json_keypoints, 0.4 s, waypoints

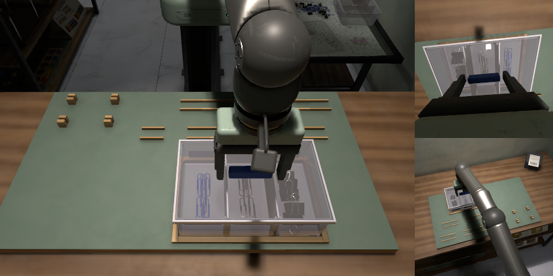R 748 108 108, 1 0 -100, -1 -100 0, 86. Camera 1021 41 519, -64 0 -77, 0 100 0
{"arm": {"points": [746.4, 107.4, 227.7, 748.5, 161.0, 107.8, 747.6, 54.7, 107.5]}}

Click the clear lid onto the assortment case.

{"arm": {"points": [746.7, 107.6, 230.8, 748.6, 161.1, 110.9, 747.5, 54.8, 110.6]}}
